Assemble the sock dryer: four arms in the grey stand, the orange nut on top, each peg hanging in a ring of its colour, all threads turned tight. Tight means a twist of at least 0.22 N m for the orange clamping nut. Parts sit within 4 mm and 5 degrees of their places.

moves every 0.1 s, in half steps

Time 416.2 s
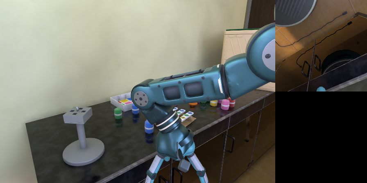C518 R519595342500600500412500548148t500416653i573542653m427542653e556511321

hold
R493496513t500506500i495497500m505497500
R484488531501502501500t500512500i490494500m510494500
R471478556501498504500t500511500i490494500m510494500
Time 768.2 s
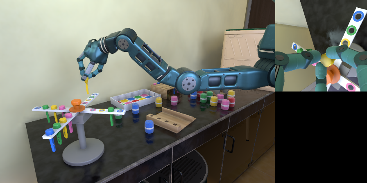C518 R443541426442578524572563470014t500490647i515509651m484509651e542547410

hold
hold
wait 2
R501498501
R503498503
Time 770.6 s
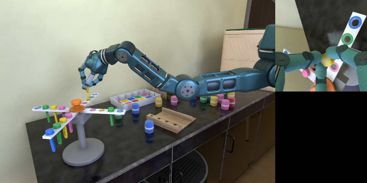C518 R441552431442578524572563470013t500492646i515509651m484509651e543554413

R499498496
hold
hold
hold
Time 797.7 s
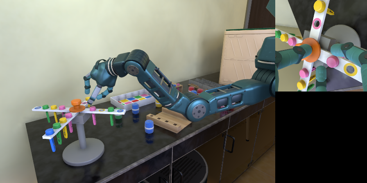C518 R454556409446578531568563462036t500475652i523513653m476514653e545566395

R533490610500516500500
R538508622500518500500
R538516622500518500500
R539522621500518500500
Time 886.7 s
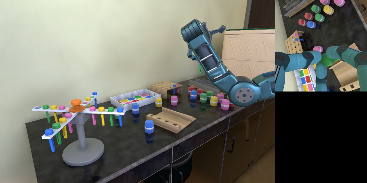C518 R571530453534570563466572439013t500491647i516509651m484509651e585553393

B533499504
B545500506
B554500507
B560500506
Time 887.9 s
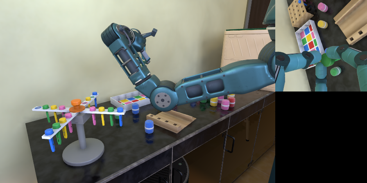C518 R502531450534569563467572439013t500491647i516509651m484509651e519553389

B516501499
B506501496
B501501488
B501501481
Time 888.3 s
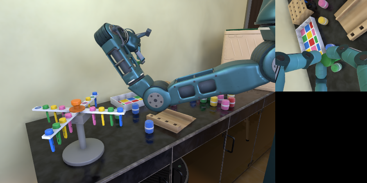C518 R499531450534569563467572439013t500491647i516509651m484509651e515553390

B501501483
hold
hold
B501501499
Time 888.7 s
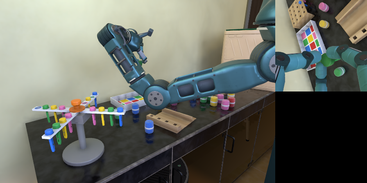C518 R501531454536570562465572440013t500491647i516509651m484509651e515553393

B501501497
B501501495
B500501494
B501501493
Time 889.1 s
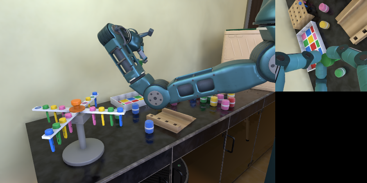C518 R502531455537570562464572440013t500491647i516509651m484509651e515553394

B501501493
B501501492
B501501490
B501501489
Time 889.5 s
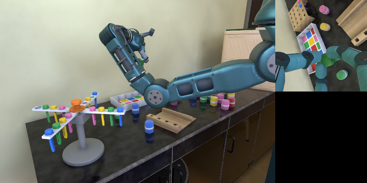C518 R504531457538569561463572441013t500491647i516509651m484509651e515553396

B501501488
B502501488
B502501487
B502501486
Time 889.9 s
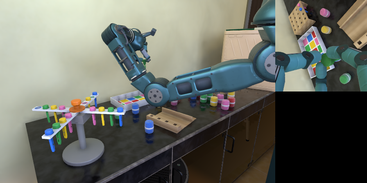C518 R507531461540570559461572443013t500491647i516509651m484509651e516553399

B501501485
B502501485
B502501485
B502501484
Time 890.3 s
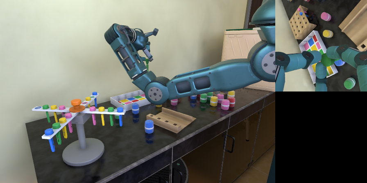C518 R510531466543570558458572444013t500491647i516509651m484509651e517553403

B502501483
B502501482
B503501482
B503501482
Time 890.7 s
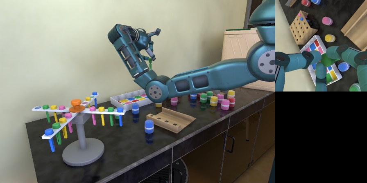C518 R515531471546570555455572447013t500491647i516509651m484509651e518553408

B503501481
B502501480
B502501481
B502501482
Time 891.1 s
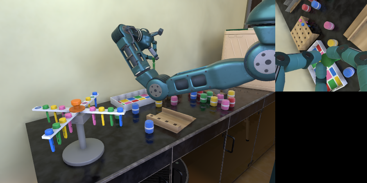C518 R520531476549570553453572449013t500491647i516509651m484509651e519553413

B503501482
B503501481
B502501481
B502501481
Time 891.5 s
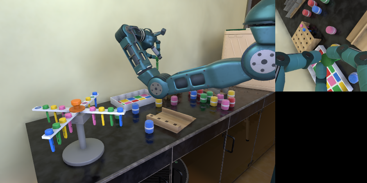C518 R525531481552569550450572452013t500491647i516509651m484509651e521553418

B502501483
B503501482
R499500499 B503501482
B503501482
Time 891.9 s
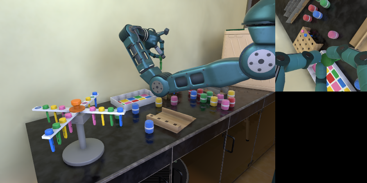C518 R530531485554570547447572454013t500491647i516509651m484509651e523553423

B502501483
B502501484
B502501485
B502501485
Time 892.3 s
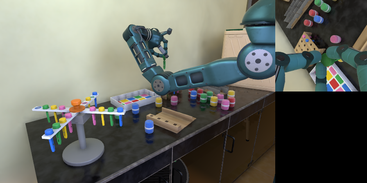C518 R535531488556570545445572457013t500491647i516509651m484509651e525553427

B502501486
B503501487
B503501487
B502501487
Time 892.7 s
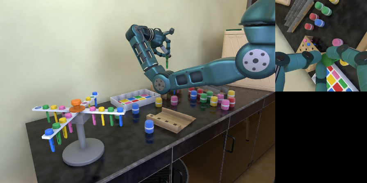C518 R539531491558570542444572459013t500491647i516509651m484509651e527553430

B501501488
B502501491
B502501492
B502501492
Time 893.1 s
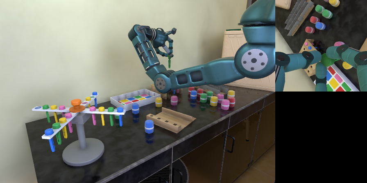C518 R542531493559570541442572461013t500491647i516509651m484509651e528553433

B501501492
B501501494
B501501495
B501501496
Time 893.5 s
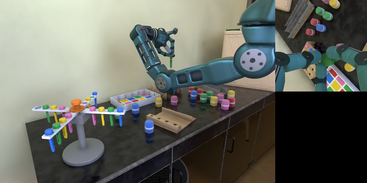C518 R545531495560570539442572462013t500491647i516509651m484509651e529553434

hold
B501501498
hold
B502501493
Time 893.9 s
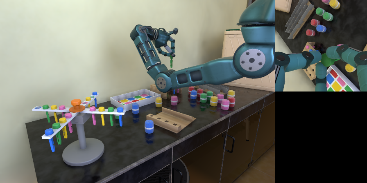C518 R545531495560570539441572463013t500491647i516509651m484509651e530553435

B503501479
R501500501 B505501460
B507500444
R504500504500502500500 B508500433
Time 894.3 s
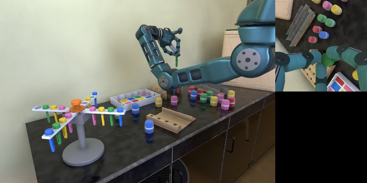C518 R556531501564569533438572468013t500491647i516509651m484509651e535553442

B509500429
B509500431
B508500438
R499500499 B506500449
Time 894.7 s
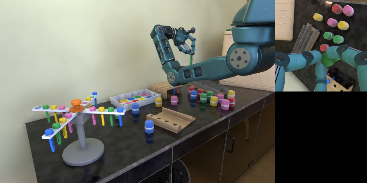C518 R580531509569569520433572481013t500491647i516509651m484509651e548553455

B504501467
hold
R494500497500498500500
hold
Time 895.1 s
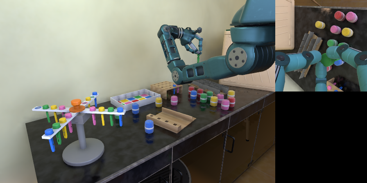C518 R588531511570570516432572485013t500491647i516509651m484509651e552553459

hold
hold
hold
hold
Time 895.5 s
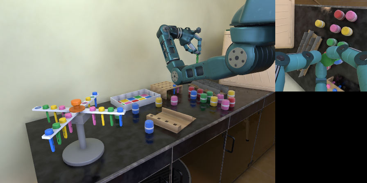C518 R587531511570570516432572484013t500491647i516509651m484509651e552553459

B500500500
hold
R484500490500496500500
R460502478500490500500
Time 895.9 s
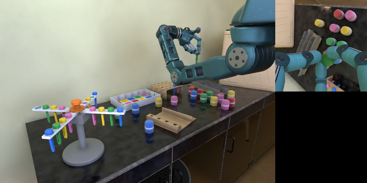C518 R584531509570570518433572483013t500491647i516509651m484509651e551554458

R429504459500482500500
R404506447500476500500
R391506437500472500500
R387506436500472500500
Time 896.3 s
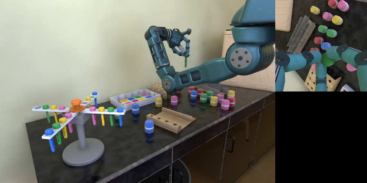C518 R564532499565569530437572471013t500491647i516509651m484509651e539559449

R386508434500470500500
R389508434500468500500
R387508436500466500500
R387506436499466501500
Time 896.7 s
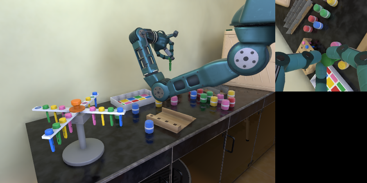C518 R539534486556569545446572458013t500491647i516509651m484509651e526563434

R387508436497466500500
R389508437499466499500
R389508437500468500500
R387506436499468501500
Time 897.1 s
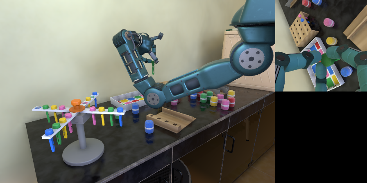C518 R515535474544569557458572445013t500491647i516509651m484509651e516563418

R387506436499468501500
R387506436500468500500
R389508437500468500500
R389508437499470501500
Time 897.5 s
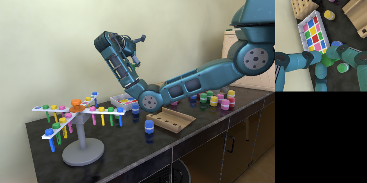C518 R490537461530569566472572437013t500491647i516509651m484509651e510561404

R389508437499472501500
R386506437501474501500
R387506438501474501500
R387508438499476501500
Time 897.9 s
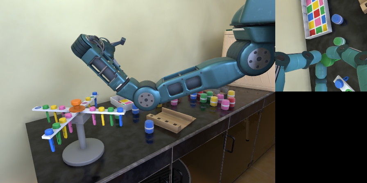C518 R466538448518569570484572433013t500491647i516509651m484509651e505554393

R393508441499478501500
R400508445499480501500
R419506455499484501500
R437506467499488501500
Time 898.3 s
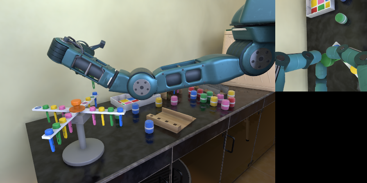C518 R446540438509569572492572431013t500491647i516509651m484509651e500541385

R454504478500492503500
R469502484499494501500
R480502489500494500500
R484500493
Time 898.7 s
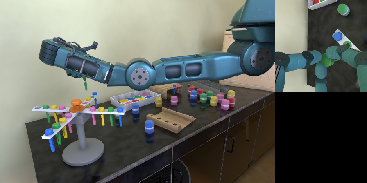C518 R439541435506569572495572431013t500491647i516509651m484509651e499532383

R490502496
hold
hold
hold
hold
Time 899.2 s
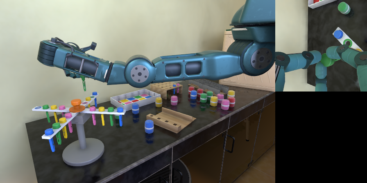C518 R438541434505569572495572431013t500491647i516509651m484509651e499530383

R512512517499500501500t500501499i485491491m516491491
R525522532t500502499i484491491
R526530533497500500500i483490491m517490491
R517528522
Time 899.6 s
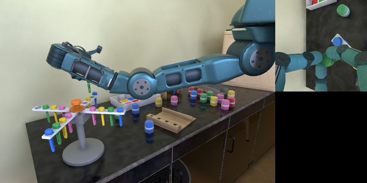C518 R443546439505570571495571430012t500493646i516509651m485509651e500540385

R509526508
R503522500m517490490
R500520500
R500520500
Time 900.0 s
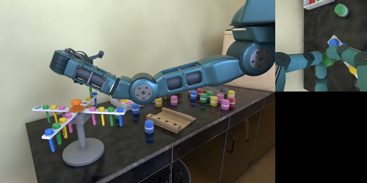C518 R443550440505570571495571430012t500493646i516509651m485509651e501545386

R500514500
R500506500
hold
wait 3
R503498500
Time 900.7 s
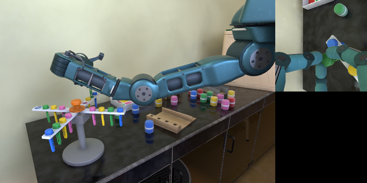C518 R443552440505570571495571430012t500493646i516509651m485509651e502546386

hold
hold
hold
R500520500
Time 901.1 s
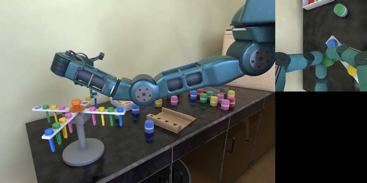C518 R444552440505570571495571430012t500493646i516509651m485509651e502546386

R500540500
R500550500
R500546500
R500536500
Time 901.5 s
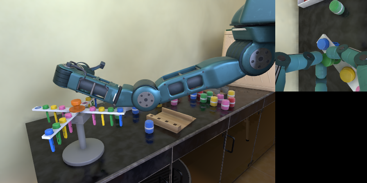C518 R443561440505570571495571430012t500493646i516509651m485509651e503551386

R500526500
R500520503
R500520503
R500526503
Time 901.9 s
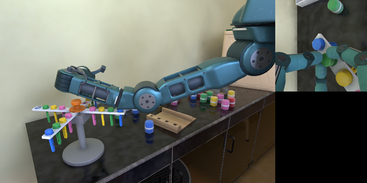C518 R444564440504570571494571430012t500493646i516509651m485509651e504552386

R499530504
R500524506
hold
Ri484491491
hold
